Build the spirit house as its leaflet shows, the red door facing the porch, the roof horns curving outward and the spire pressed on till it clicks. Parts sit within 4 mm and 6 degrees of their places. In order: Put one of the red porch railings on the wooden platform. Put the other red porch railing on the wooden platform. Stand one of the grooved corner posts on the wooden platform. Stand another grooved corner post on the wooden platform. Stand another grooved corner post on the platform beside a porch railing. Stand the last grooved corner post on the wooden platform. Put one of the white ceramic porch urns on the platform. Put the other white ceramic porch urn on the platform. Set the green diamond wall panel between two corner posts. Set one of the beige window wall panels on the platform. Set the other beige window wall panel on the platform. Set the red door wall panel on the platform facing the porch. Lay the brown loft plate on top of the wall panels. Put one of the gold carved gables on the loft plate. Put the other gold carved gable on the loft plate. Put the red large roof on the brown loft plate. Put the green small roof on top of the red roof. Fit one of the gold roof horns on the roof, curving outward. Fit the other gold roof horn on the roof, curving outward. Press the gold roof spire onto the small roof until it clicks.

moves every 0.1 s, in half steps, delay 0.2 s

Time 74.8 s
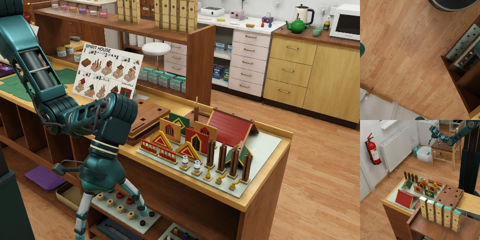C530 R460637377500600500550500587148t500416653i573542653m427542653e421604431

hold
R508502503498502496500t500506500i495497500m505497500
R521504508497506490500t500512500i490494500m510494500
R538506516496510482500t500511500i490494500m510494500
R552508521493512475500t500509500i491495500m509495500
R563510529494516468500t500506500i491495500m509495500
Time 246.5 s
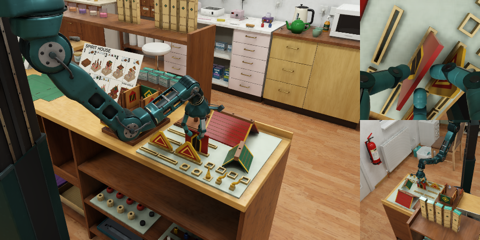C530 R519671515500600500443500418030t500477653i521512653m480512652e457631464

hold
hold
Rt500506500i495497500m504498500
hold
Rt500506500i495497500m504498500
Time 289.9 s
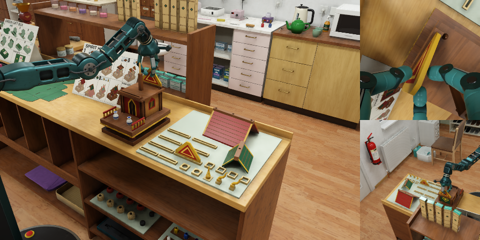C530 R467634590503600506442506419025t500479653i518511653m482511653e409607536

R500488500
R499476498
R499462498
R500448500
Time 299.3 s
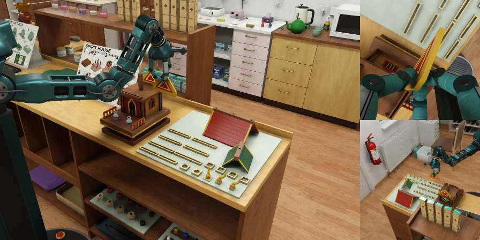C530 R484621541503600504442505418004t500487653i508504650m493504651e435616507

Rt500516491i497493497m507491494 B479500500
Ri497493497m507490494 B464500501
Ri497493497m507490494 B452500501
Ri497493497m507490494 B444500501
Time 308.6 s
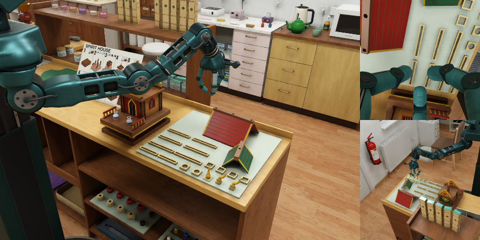C530 R539627524500600502421501439024t500479653i517510652m483510652e476602487

B561500500
B556500500
B551500499
B544500499
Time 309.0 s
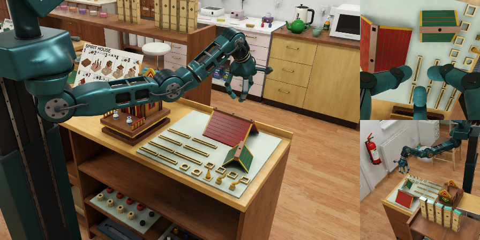C530 R564627512500600502421501439024t500479653i517510652m483510652e500601475

B537500500
B529500500
B522500500
B514500500
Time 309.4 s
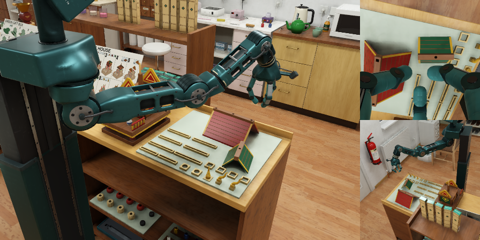C530 R581627503500600502420501439024t500479653i517510652m483510652e514601468

B507500501
B501500509
B499500524
R496498504 B499500542
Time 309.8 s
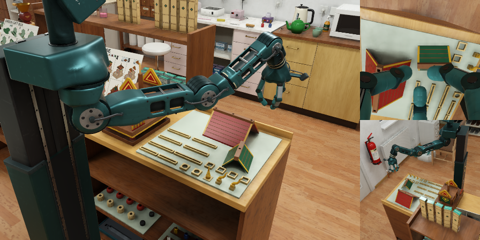C530 R585627501500600502421501439024t500479653i517510652m483510652e518601467

B500500556
B500500563
R500502503 B500500564
B500500559
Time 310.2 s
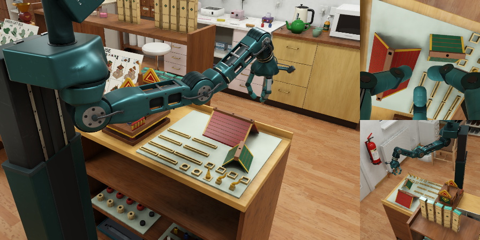C530 R575627523500600502429501429024t500479653i517510652m483510652e512601481

R499498498 B500500548
B500500533
B500500515
R503500494
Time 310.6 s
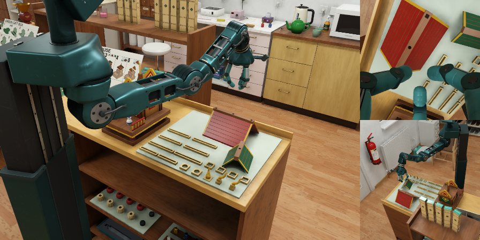C530 R559627547500600502442501419024t500479653i517510652m483510652e505601494

hold
R501500497
hold
hold
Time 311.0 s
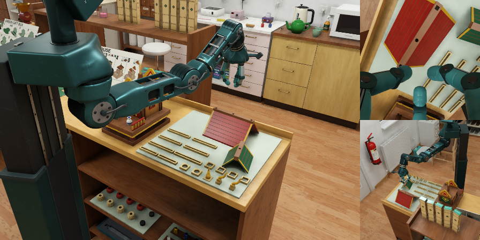C530 R558627548499600502443501418024t500479653i517510652m483510652e505602494

R500516500t500498500i503501501m497501501
R503536501500502500500t500492500i507504501m493504501
R505560501t500489500i510506500m490506500
R505574501497502499500t500492500
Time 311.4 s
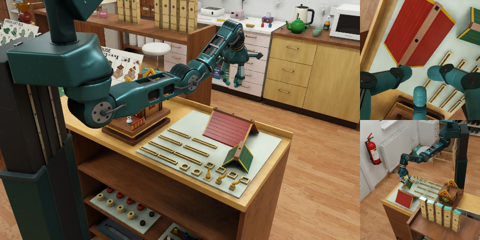C530 R558629548499600502443501418027t500478653i519511652m482511653e505605494

R505584501497502499500
R506588503499504498500i502501500
R505586501
R505580501500502500500
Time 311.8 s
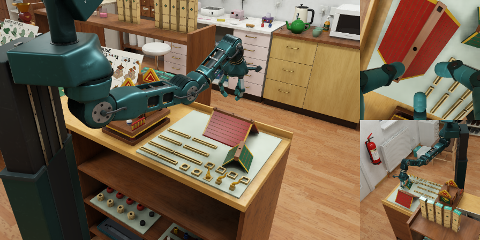C530 R559646549500600501441500419046t500468653i527516652m473516652e504616493

R504568502500502500500
R503554501
R500536500
R500522500
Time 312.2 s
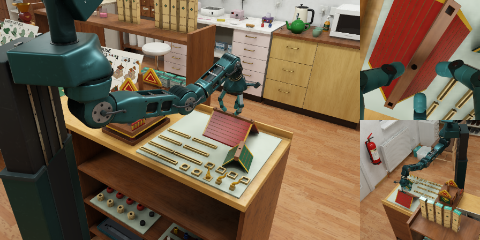C530 R560662549500600500440500420047t500468653i527516652m472516652e502623492

R500510500
hold
hold
hold
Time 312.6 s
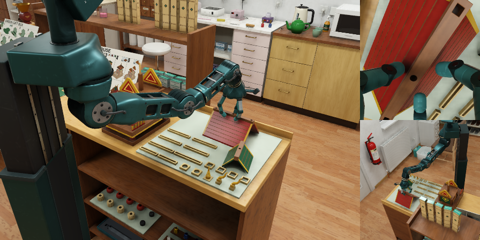C530 R560666549500600500440500420047t500468653i527516652m472516652e502625492

Rt500506500i496498500m504498500
hold
Rt500506500i496498500m504498500
Rt500506500i496498500m504498500
Rt500500499i496498500m504498500
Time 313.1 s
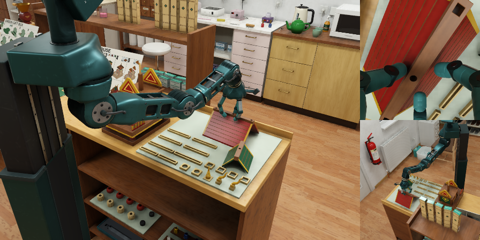C530 R560666549500600500440500420039t500473653i524514652m475514652e502625492

Rt500499499i496498500m504498500
Ri496498500m504498500
Ri496498500m504498500
Ri496498500m504498500
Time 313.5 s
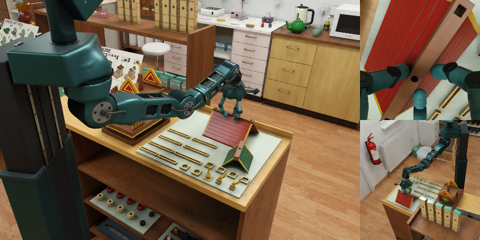C530 R560666549500600500440500420032t500474652i520512652m480512652e502625492

Ri496498500m504497500
Ri496498500m504497500
Ri496498500m504497500
Ri496498500m505497500
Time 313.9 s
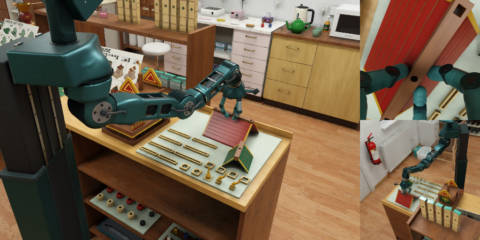C530 R560666549500600500440500420025t500474652i516509652m484509653e502625492

Ri496498500m505497500
Ri496497500m506497499
Ri495497500m506496499
Ri495497500m506496499
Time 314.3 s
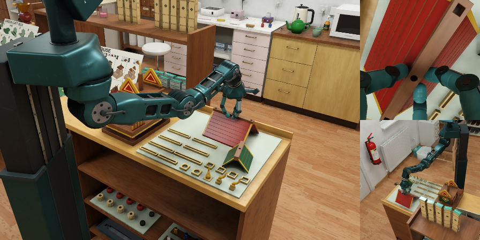C530 R560666549500600500440500420020t500473652i512507653m487507654e502625492

Ri494497499m506496499
Ri497498498m503498498
Rt500507498i491495494m509494494
Rt500514495i485491490m516491489
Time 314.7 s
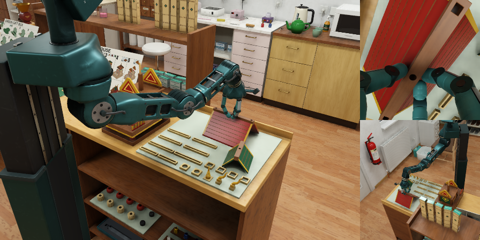C530 R560666549500600500440500420015t500472653i508505654m491505654e502625492

Rt500518492i482489487m519488486
R503496501i481489486m518489487
R503484501t500517493m519489486
R491474508500496500500
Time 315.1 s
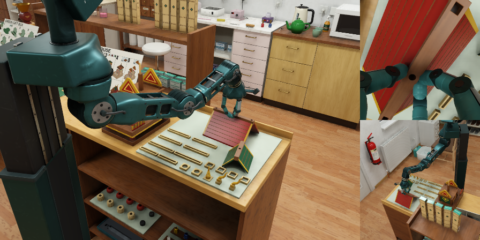C530 R560666549500600500440500420010t500474652i506503651m494503652e502624492

R469470518500490500500
R444472530498480501500
R425480541498472504500
R415486549499468503500
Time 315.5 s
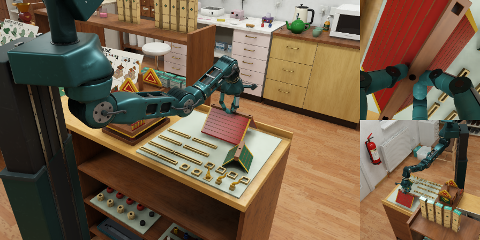C530 R554661552499600500446499416010t500474652i506503651m494503651e500624494

R413490550499468503500
R417490548498468504500
R422490545499470505500
R432490537500474504500
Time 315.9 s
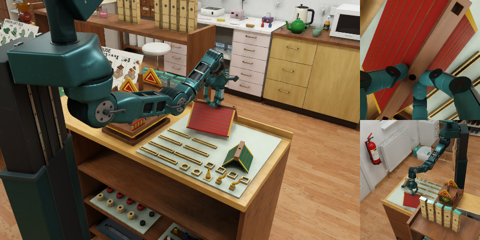C530 R536658563498600498468497405010t500474652i506503651m494503651e493625501

R444492530499478503500
R464494521500486500500
R484496509501494502500
hold
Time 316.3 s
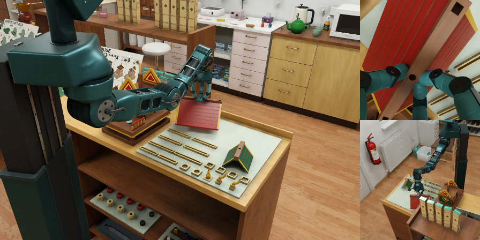C530 R524657570496600497484496401010t500474652i506503651m494503651e488623505

hold
hold
hold
hold
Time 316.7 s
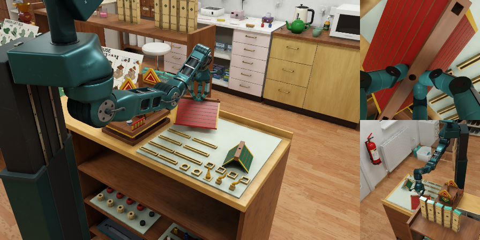C530 R524657571496600497484496401010t500474652i506503651m494503651e488623505

R500494500
R500484500e500486500
R499474498e500474500
R499464498e500464500
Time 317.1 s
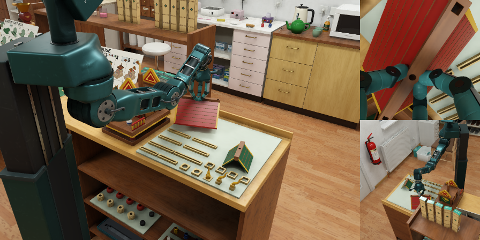C530 R524655571496600497484496401010t500474652i506503651m494503651e488622505

R499458498e500458500
R500448500e501452502
R500444500e501450502
R499450498e501454502
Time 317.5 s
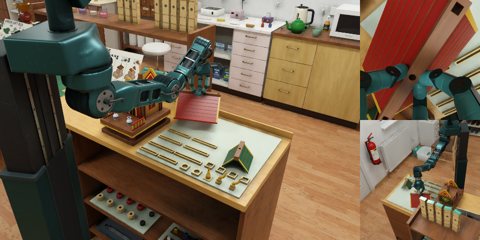C530 R524646571496600497484496401010t500474652i506503651m494503651e488613505

R499454498e500456500
R500456500e500456500
R500458500e500458500
R499458498e500458500
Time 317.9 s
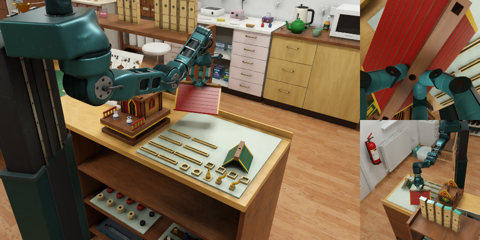C530 R524636571496600497484496401010t500474652i506503651m494503651e488603505

R499456498e500456500
R500454500e500454500
R500454500e500456500
R499456498e500458500
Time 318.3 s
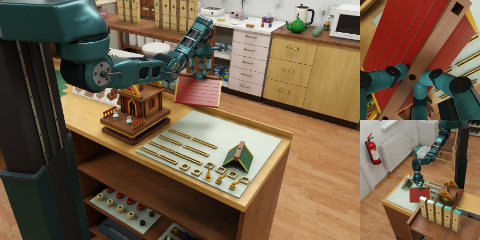C530 R524627571496600497484496401010t500474652i506503651m494503651e488594505

R499454498e500456500
R502454499e500454500
R502452499e500454500
R499456498e500458500
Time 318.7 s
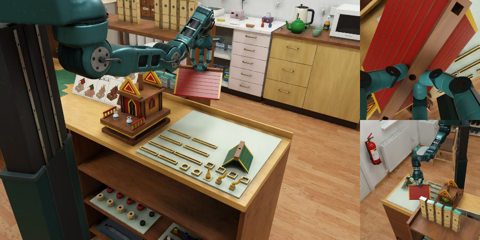C530 R524617571496600497484496401010t500474652i506503651m494503651e488584505

R499456498e498458501
R499456498e500456500
R500454500e500454500
R500456500e500456500
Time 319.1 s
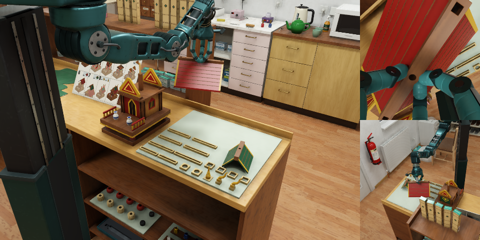C530 R524608571496600497484496401010t500474652i506503651m494503651e488575505

R500460500e500460500
R499468498e499466498
R499480498e499478498
R500490500
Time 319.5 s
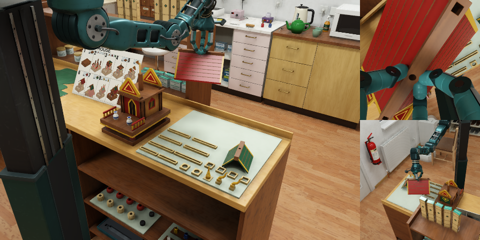C530 R524600571496600497484496401010t500474652i506503651m494503651e488566505

R500496500
hold
hold
hold
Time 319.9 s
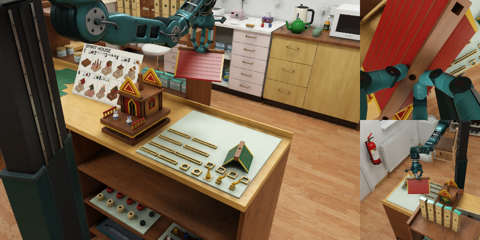C530 R524599571496600497484496401010t500474652i506503651m494503651e488565505

hold
B500500492
B500500475
R502498496 B500500458
B500500449
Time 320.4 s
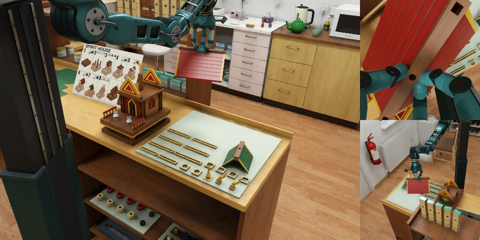C530 R527599568496600497481496402010t500474652i506503651m494503651e490565503

B500500451
B500500463
B500500482
R494498505
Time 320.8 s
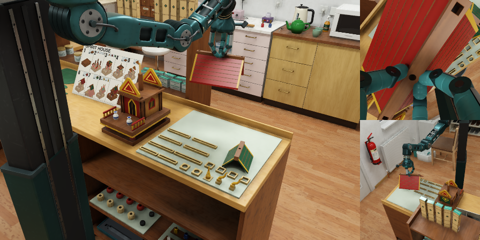C530 R545599551495600498468496405010t500474652i506503651m494503651e498565492

hold
hold
hold
hold
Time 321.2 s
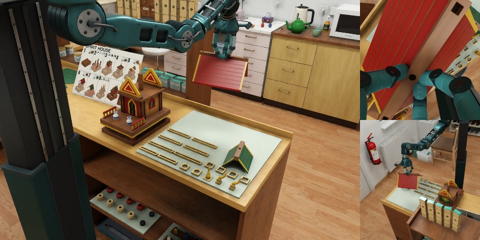C530 R544599551495600498467496406010t500474652i506503651m494503651e498565492

R484492506501492502500
R463486521501484502500
R440480535503476500500
R424476540503470500500
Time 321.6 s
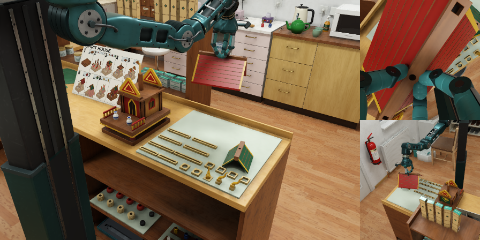C530 R541598553494600498473497404010t500474652i506503651m494503651e497565493

R416476540504464502500
R413472536504462502500
R414472531504462502500
R414472528504464502500
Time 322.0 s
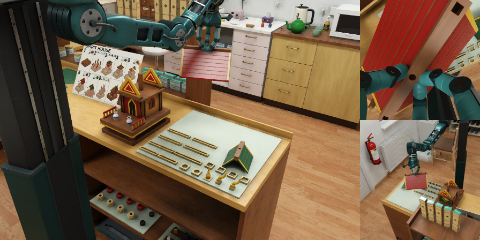C530 R524593562495600499498499400010t500474652i506503651m494503651e491566498

R416476524503464500500
R414476522503462500500
R416476518503462500500
R418476514504462499500
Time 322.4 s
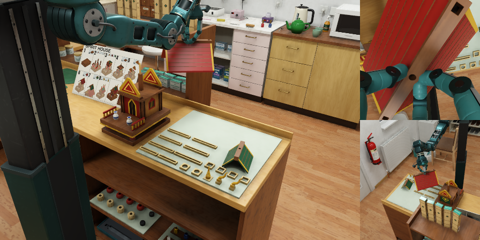C530 R505588568495600500526502403010t500474652i506503651m494503651e484566503

R418478511504462499500
R418482509504462499500
R415492511502462499500
R411502512497462497500
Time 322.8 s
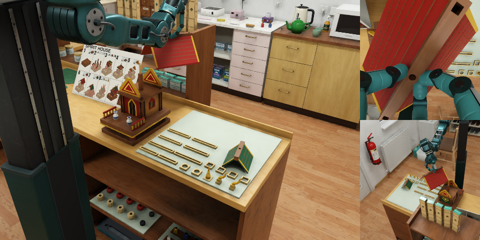C530 R488583571496600502552504415010t500474652i506503651m494503651e476567507

R410508511496464495500
R410512508497464497500
R417528504497468497500
R434544503497474497500
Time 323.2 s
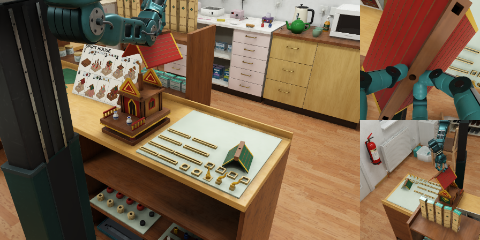C530 R468585573499600500574501433010t500474652i506503651m494503651e466567511

R462568501499484498500
R489584499
R502582499
R504564499
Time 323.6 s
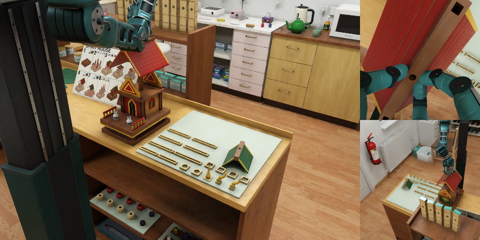C530 R459599574501600498582498443010t500474652i506503651m494503651e460575510

R502542499
R499526498
R499512498
hold
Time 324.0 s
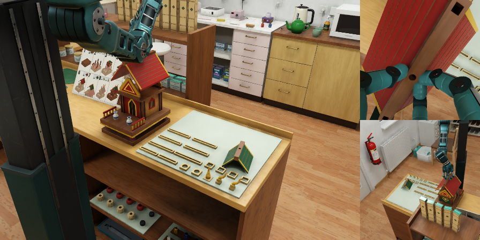C530 R460610574501600498582499442010t500474652i506503651m494503651e459581507

hold
hold
R500500500501500502500
R498502501
R498502501
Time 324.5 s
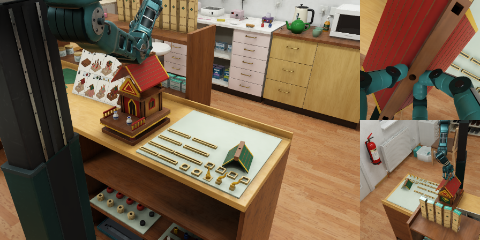C530 R460610574500600498582499442010t500474652i506503651m494503651e459582507

R498502501
R500504500
R500506497
R500508497
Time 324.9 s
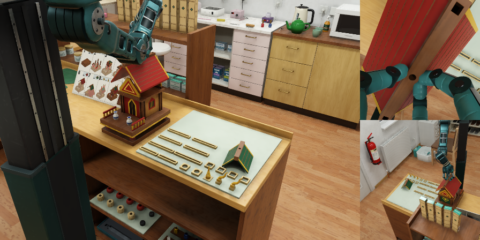C530 R459611574500600499582499442010t500474652i506503651m494503651e459582507

R500508500
R500508500
R499508498
R499506498
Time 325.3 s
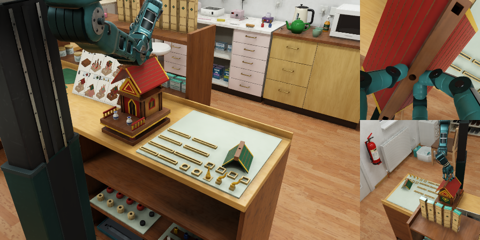C530 R459613574500600499582499442010t500474652i506503651m494503651e459583506

R500506500
hold
hold
hold
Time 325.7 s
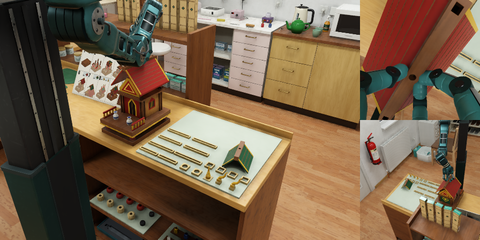C530 R459615574500600499582499442010t500474652i506503651m494503651e459584506

hold
R499510498
R499524498
R500536497
R500538500
